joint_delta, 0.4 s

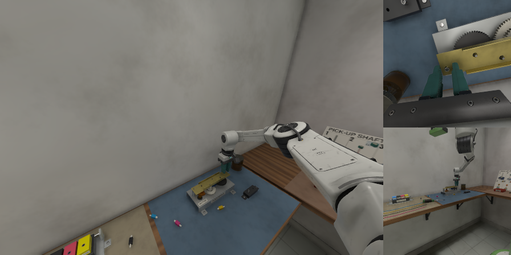R joints 81 89 -127 47 -64 63 167, 669 -532 988, 0 -1 -100, 45 89 -1, 22. Torso joints 572. Base. Camera 493 117 1531, 51 -78 -37, -84 -55 0

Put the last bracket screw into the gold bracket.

R531517516542483509310500 B500500500
